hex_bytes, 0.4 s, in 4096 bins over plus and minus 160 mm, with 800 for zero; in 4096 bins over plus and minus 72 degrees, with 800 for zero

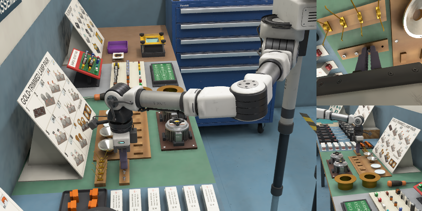R -122 716 1091, 1 100 0, -6 0 100, 8. Base. Camera 741, -1 43 90, 100 2 0

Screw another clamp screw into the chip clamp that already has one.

7CA8677098098066B9FFF800800800
